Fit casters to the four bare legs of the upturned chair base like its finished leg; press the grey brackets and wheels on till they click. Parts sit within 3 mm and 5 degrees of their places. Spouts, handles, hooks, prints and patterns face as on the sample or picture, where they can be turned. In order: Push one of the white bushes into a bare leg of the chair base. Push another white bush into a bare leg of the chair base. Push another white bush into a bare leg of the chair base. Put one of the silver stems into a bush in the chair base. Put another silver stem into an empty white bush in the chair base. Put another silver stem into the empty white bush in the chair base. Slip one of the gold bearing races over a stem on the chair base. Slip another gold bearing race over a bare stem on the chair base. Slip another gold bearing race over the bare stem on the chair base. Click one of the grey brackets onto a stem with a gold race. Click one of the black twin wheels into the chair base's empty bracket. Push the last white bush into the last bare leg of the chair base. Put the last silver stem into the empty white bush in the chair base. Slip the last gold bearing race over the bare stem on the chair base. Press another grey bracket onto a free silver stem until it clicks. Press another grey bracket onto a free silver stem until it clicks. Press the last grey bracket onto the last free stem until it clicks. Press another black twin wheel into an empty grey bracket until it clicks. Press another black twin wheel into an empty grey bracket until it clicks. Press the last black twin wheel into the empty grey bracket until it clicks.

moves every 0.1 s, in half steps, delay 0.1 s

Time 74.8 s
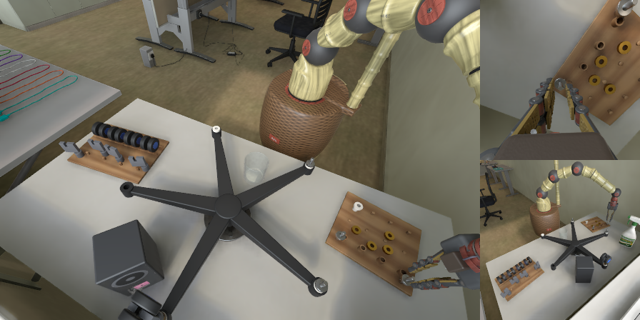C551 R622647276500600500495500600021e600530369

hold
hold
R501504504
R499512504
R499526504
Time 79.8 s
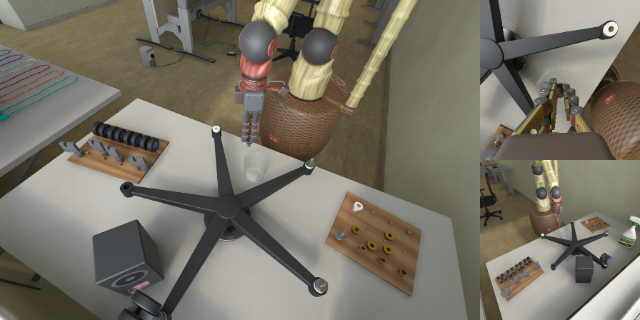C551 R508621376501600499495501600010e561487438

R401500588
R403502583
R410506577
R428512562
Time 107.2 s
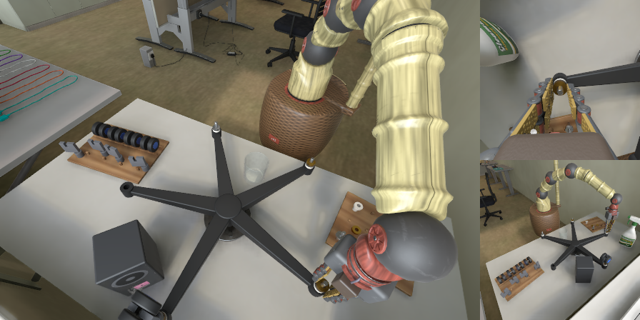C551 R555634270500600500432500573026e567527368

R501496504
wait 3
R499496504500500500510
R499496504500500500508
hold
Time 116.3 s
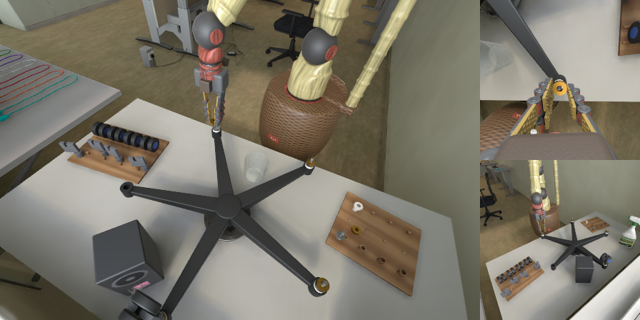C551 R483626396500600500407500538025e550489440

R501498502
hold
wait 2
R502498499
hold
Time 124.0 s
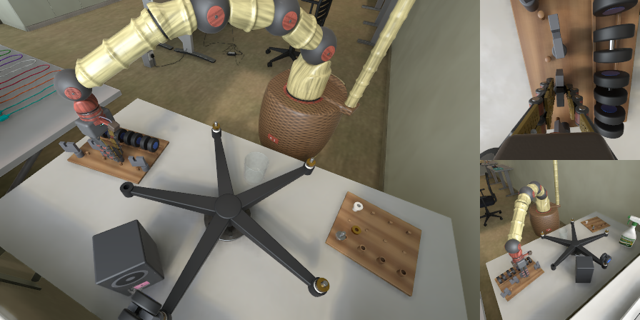C551 R393657377500600500537500593017e484551417

hold
hold
hold
hold
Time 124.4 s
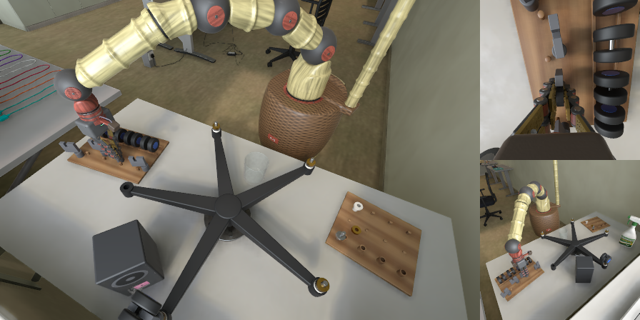C551 R393657377500600500537500593011e484551417

hold
hold
hold
R506494500
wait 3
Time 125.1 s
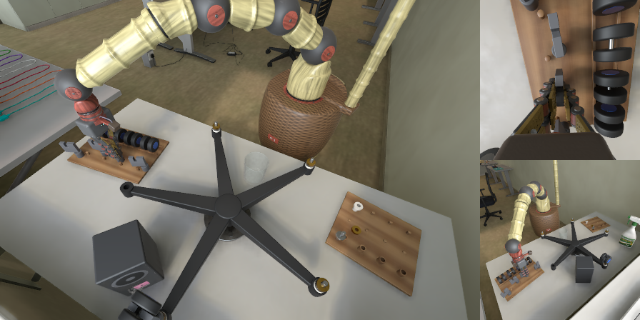C551 R394657377500600500537500593011e484550417

hold
R503474501
R503454501
R502444499
R506454500
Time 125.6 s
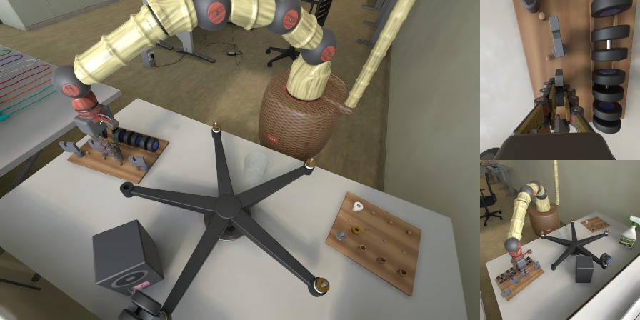C551 R393651377500600500537500593011e485547418

R509444497
R516428490
R535418480
R556424466
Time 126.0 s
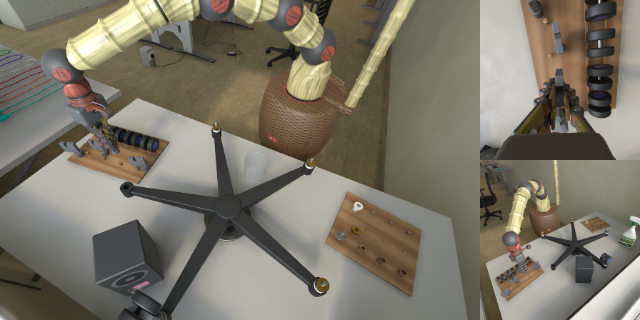C551 R395640376500600500537500593011e489539418

R580440450500502500500
R598458435
R609472428
R612474426
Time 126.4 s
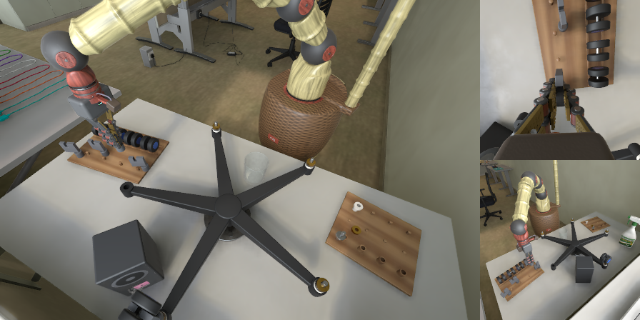C551 R412629365499600500538500592011e501525414

R613476428499502498500
R613474428
R613476428
R610478427
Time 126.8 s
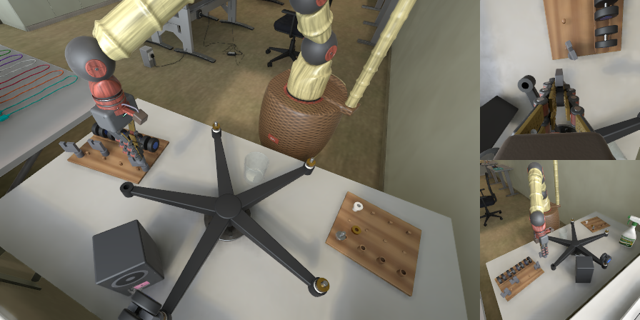C551 R434625350499600500539500592011e515515409

R610480427499502498500
R610482427
R610482427
R613484428
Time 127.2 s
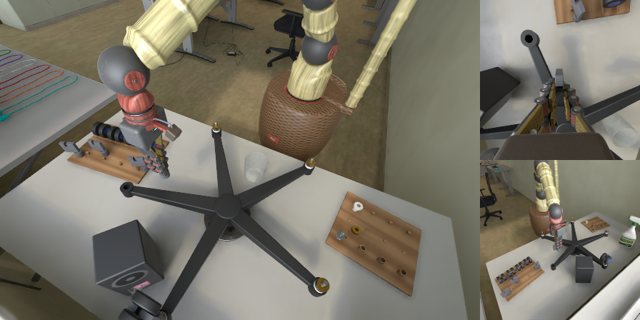C551 R457622335500600500540500592011e526510403

R611484429500502500500
R611484429
R610484427499502498500
R609484429
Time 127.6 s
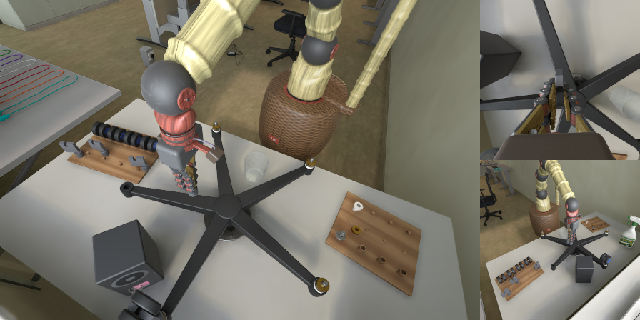C551 R480619319499600501541500591011e537508398

R609484429
R609486429
R610486427499502498500
R610488427
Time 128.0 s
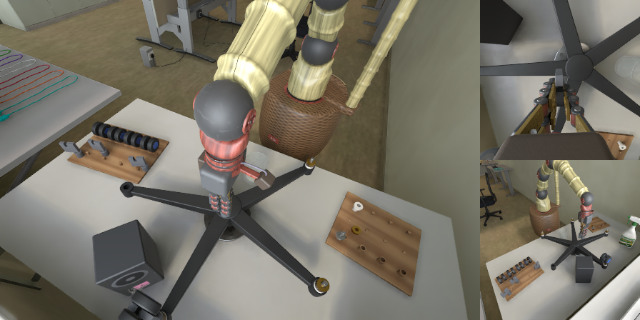C551 R502617304500600501541500591011e547509391

R611490429
R611494429498502501500
R611492429
R609494429
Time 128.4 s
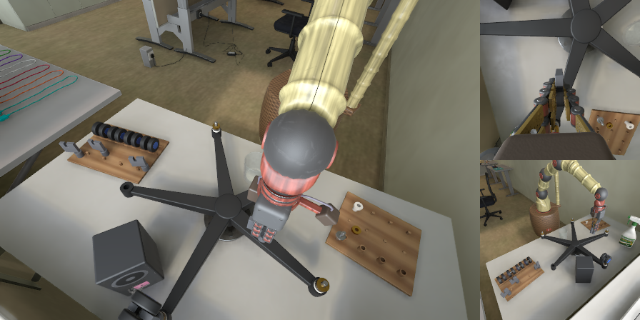C551 R525616289499600501543500590011e556512383

R605498431
R597502438499502498500
R578506450
R556512466
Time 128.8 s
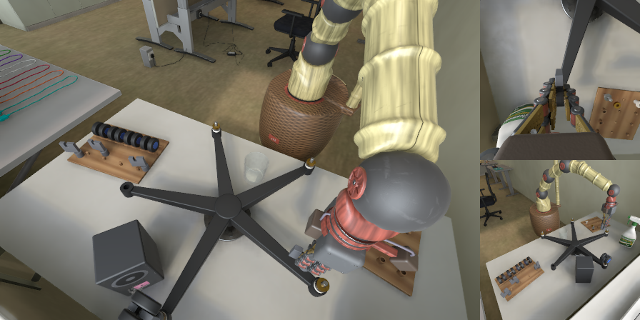C551 R546616275499600501543499590011e565519374

R532512481
R515510493
R503504501
hold
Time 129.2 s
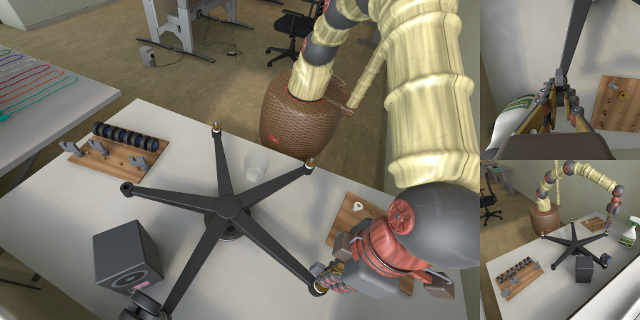C551 R552620270500600501543500590011e566522371

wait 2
R501496504
hold
R498496507
hold
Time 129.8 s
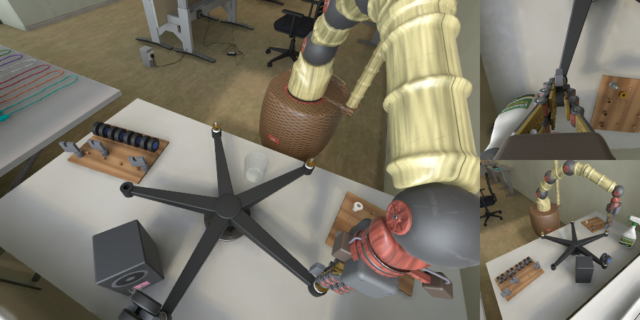C551 R552620271500600500543500590011e566522372

hold
hold
hold
R505500503
R511504501
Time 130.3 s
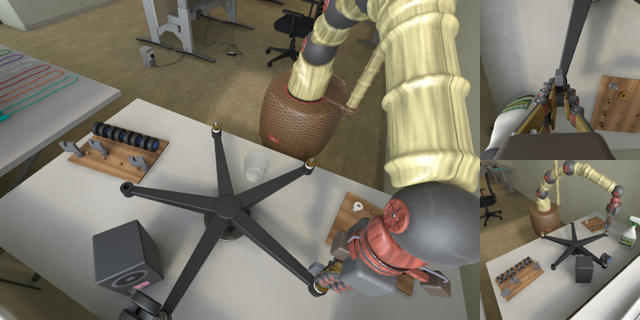C551 R552620271500600500543500590011e566522372

R511506501
R508506499
R503506503
R501506504
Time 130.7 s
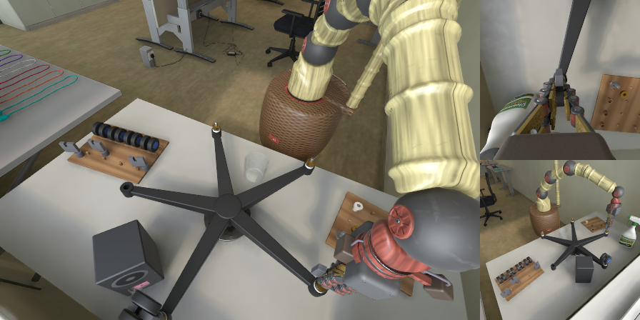C551 R554622270500600500543500590011e567523371

R499510504
R499514504
hold
R499502504
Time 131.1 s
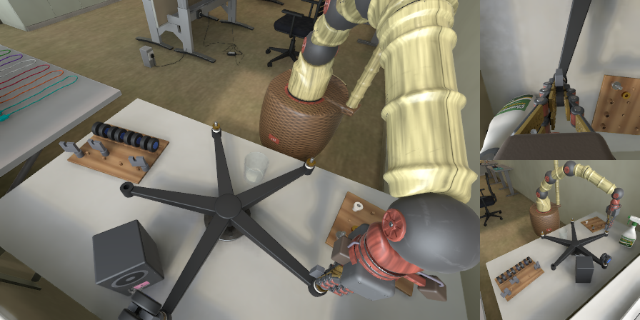C551 R554625270500600500543500590011e567523371

hold
hold
R499502504
R499508504
R500514506
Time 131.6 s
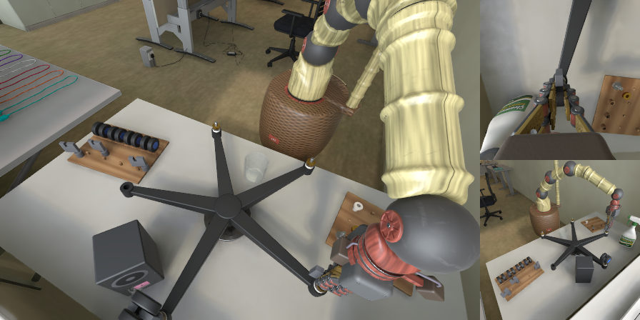C551 R554626270500600500543500590011e567524370

R500514506
R501518508
R501524510
R502530512
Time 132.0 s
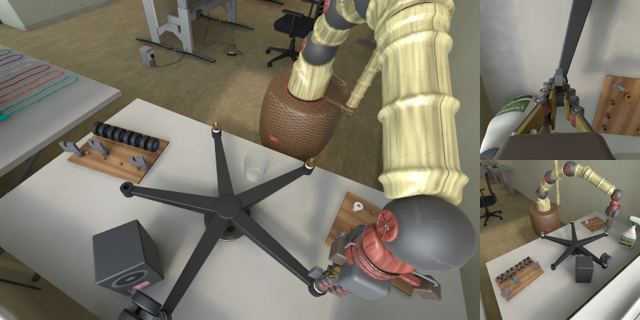C551 R554626270500600499543501590011e567524370

R503536514
R501540515
R501544515
hold
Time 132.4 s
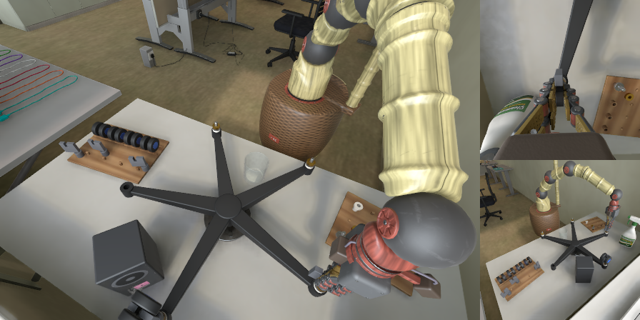C551 R554627270499600498543502590011e567524370

hold
R501520510504500499511
R502502506
R501498504
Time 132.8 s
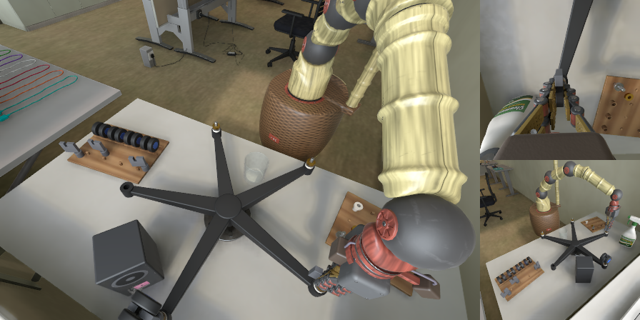C551 R554627270500600499543501590011e567524370

hold
hold
hold
hold
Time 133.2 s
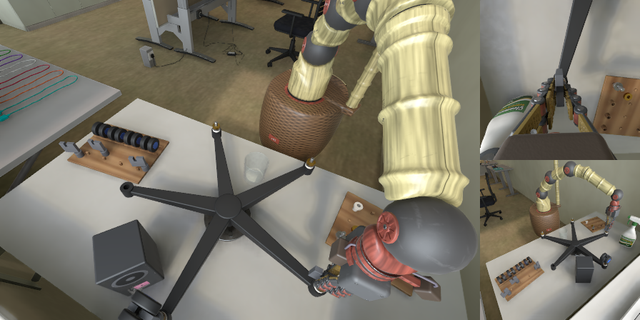C551 R554627270500600500543500590021e567524370

hold
hold
hold
R501478504500500500533
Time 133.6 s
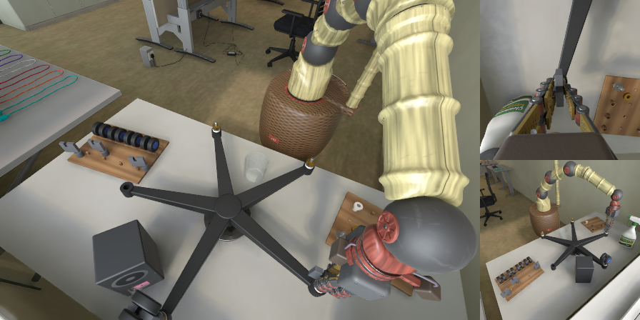C551 R554627270500600500543500590021e567524370

R501458504
R501434502
R499430504
R497440505
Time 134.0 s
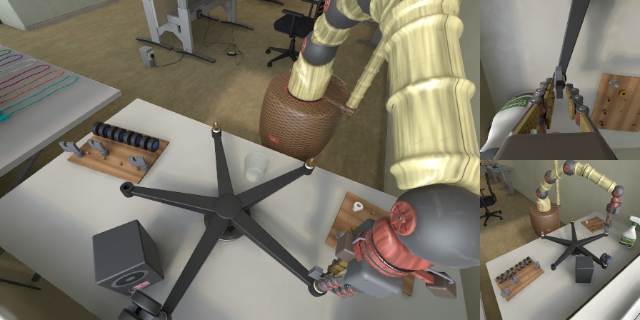C551 R554617271500600500543500590025e567520372

R491462511500498500500
R477478525500492500500
R458480539500484500500
R436484560500476500500
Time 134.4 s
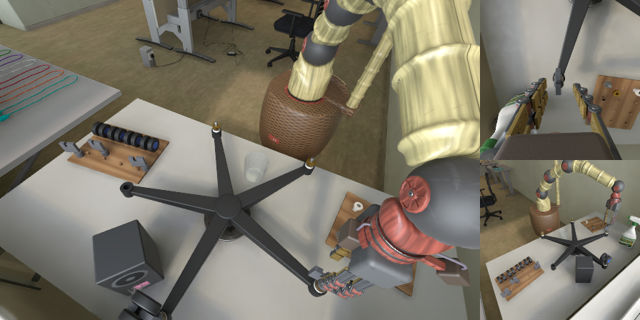C551 R550611274500600500538500592055e565516377

R421492577500472500500
R409502588500468500500
R406508591500466500500
R405510589503464501500
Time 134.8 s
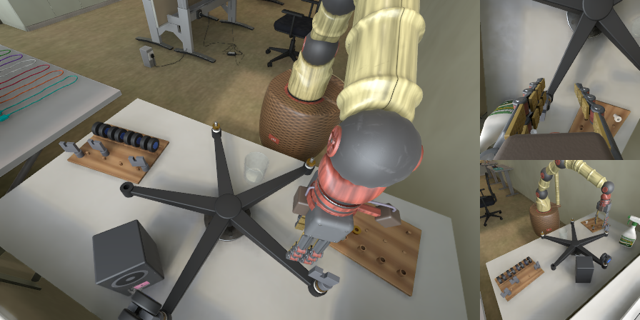C551 R532612291500600499517501599055e559508388

R405510589503464501500
R405512589501466502500
R404514591500466500500
R404514591500466500500
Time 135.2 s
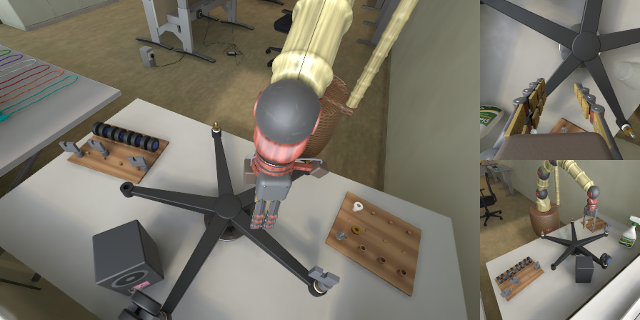C551 R513615308500600499492501600055e551503397

R404516589501464502500
R405518589501464502500
R405520589503466501500
R405520589503466501500
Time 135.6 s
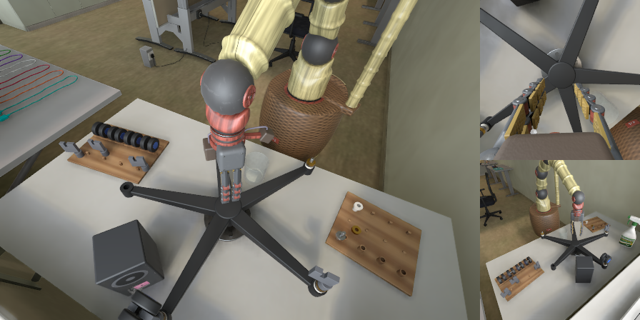C551 R490620328501600500466501594055e544501405

R404520589501466502500
R406520591501464502500
R406518591501464502500
R405518589501466502500
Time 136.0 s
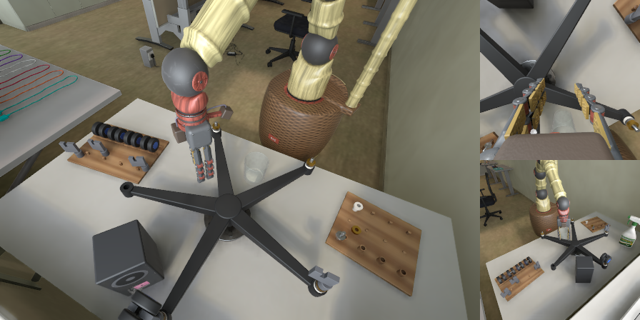C551 R473624344500600500446501584055e535502412

R405520589501466502500
R405524589501466502500
R407526588501466502500
R407526586501466502500
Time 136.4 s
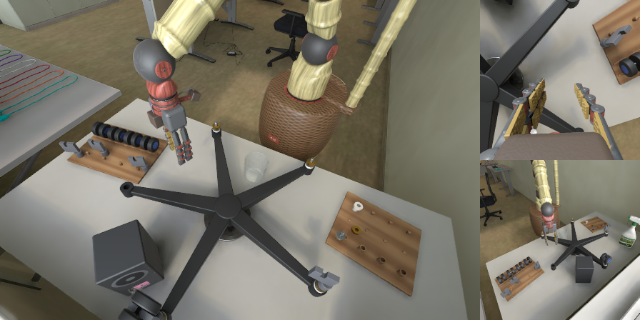C551 R454629362500600499427501569055e525505417

R407526586501464502500
R407528586501464502500
R407526586501466502500
R412528582501468502500
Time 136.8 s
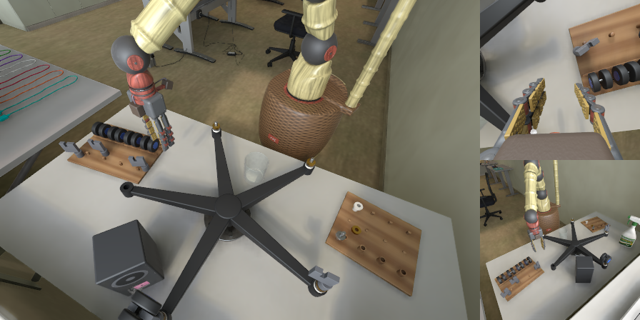C551 R435635379501600499413501549055e513511423

R420530576501470502500
R438532559501476502500
R455530543501484502500
R476524523501490502500
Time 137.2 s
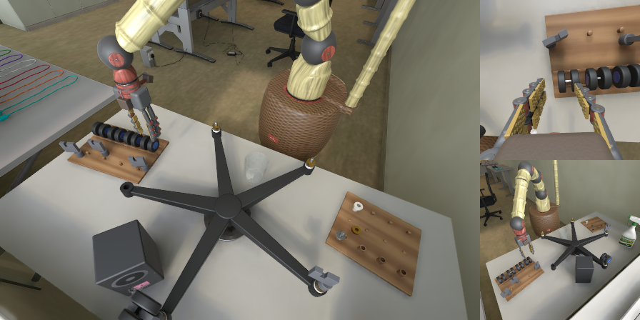C551 R421642392501600499406501533055e503518427

R491516510
hold
hold
hold
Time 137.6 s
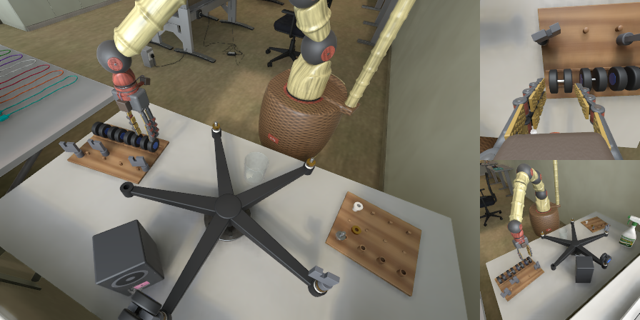C551 R419645393500600500405501531055e502520428

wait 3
R504496499
R505496496
hold
hold
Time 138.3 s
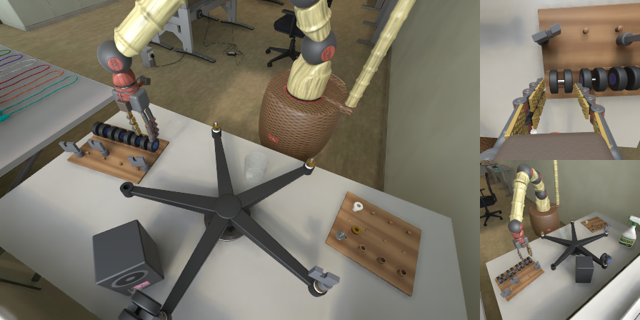C551 R419645393500600500405500531055e502520427

hold
R503500503
R501502504
R502502506500498500500
R502500506
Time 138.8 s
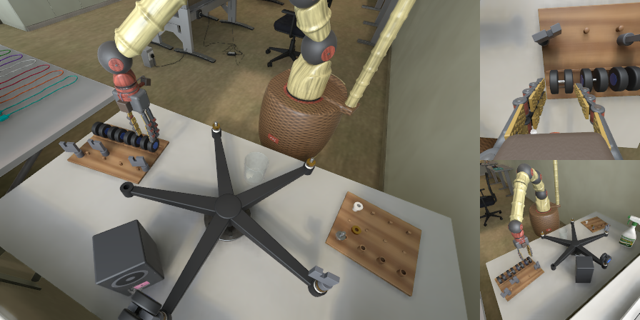C551 R419645393500600500405500531055e502520428

R503500503
R503498501
hold
hold
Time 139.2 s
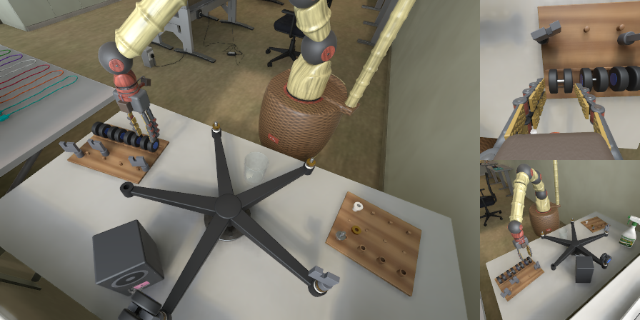C551 R419646394500600500405500530055e501520428

R502504499
R502512499501500502500
R502528499
R502536499
R504532499
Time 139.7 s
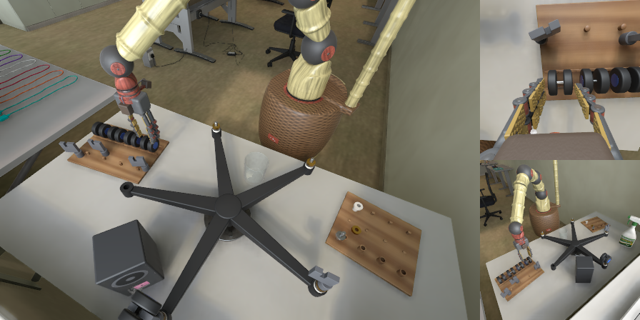C551 R419650394500600500405500530055e500523427

R502518499
hold
hold
R503496501
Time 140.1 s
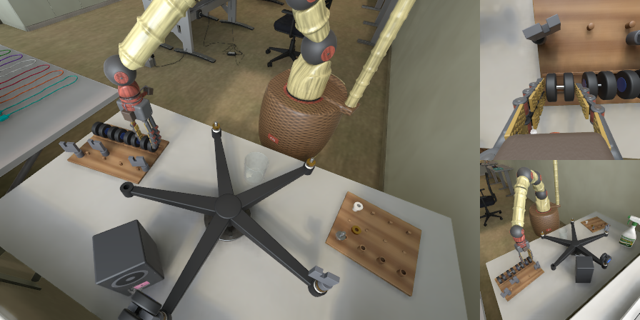C551 R419654393500600500405500530055e499524426

R504498501500500500460
R503498501500500500460
R502496499500500500460
hold
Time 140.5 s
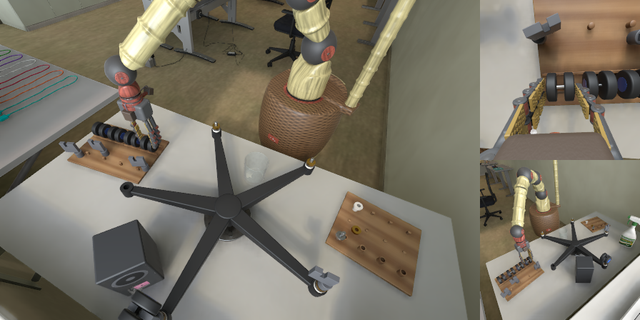C551 R419654394500600500405500530055e499525426

hold
R504496501500500500460
R504496501500500500490
R503496501500500500490
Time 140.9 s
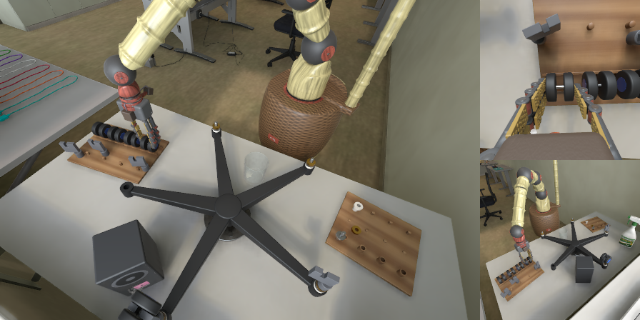C551 R419654394500600500405500530050e499525426

R502496499500500500490
hold
hold
hold
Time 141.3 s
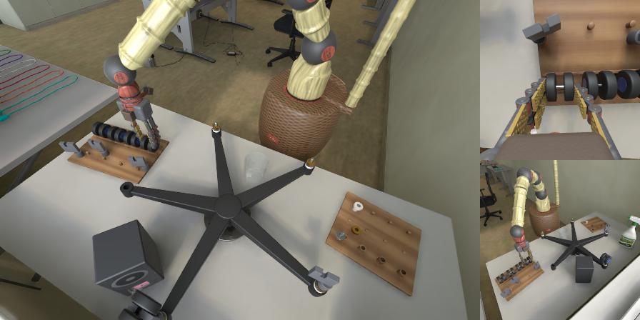C551 R419654393500600500405500530049e499525426

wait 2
R503476501
R504456499
R509452495501498502500
R519466487500496500500
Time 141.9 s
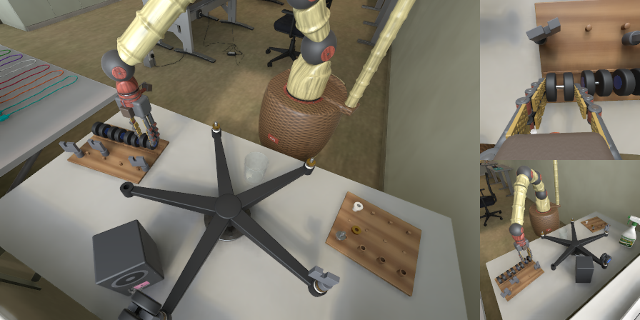C551 R419648393500600500405500530049e501521427

R537472471500490500500
R552466453500484500500
R573456433500478500500
R588452422500474500500
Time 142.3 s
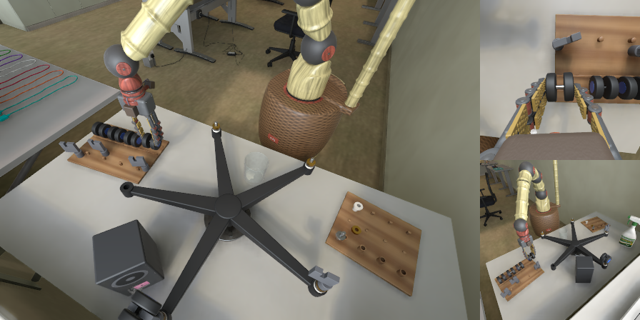C551 R429643384499600500402499520049e508515424

R595452417499472498500
R597454417499472498500
R594456416499472498500
R594456416499472498500
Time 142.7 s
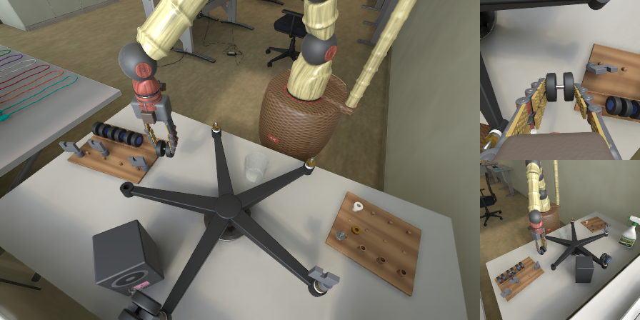C551 R448634367499600500400499500049e521508418

R594456416499470498500
R596458415499470498500
R596460415499470498500
R593462414499472498500
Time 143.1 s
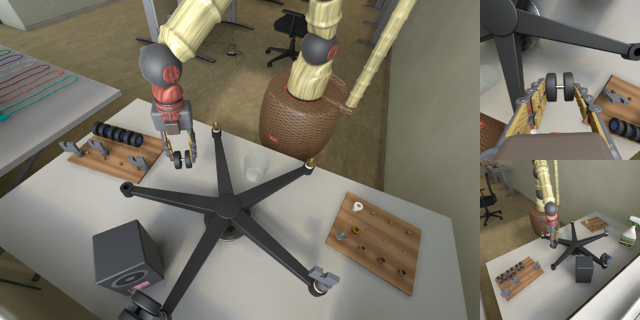C551 R467626349499600500402499480049e532503413

R593462414499472498500
R594462416499470498500
R594460416497470499500
R594462416497470499500
